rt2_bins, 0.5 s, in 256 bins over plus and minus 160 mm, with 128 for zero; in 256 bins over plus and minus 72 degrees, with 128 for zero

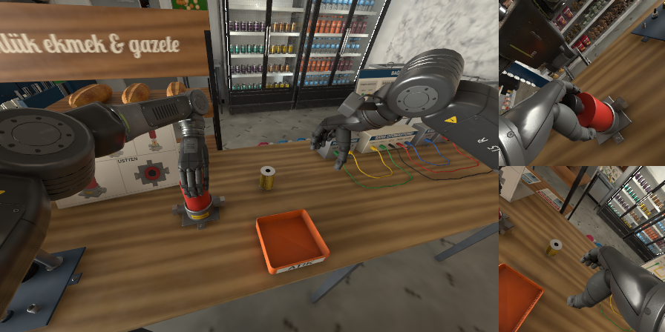R 508 -255 245, 0 0 -100, 98 21 0, 77, tips 15 1 124, 21 93 125, 4 93 125, -12 94 122, -27 95 107. L 544 110 139, 0 0 -100, 100 -1 0, 74, tips 15 -3 124, 21 -93 125, 4 -92 125, -12 -91 122, -27 -86 109. Base. Camera 177 -12 500, 76 -9 -64, -11 -99 2

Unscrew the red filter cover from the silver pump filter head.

0 128 128 128 128 128 128 51 128 128 128 128 128 128 128 128 128 128 128 128 128 128 128 127 128 128 128 128 141 111 130 104 125 127 141 128 128 132 127 128 129 128 128 126 128 128 128 128
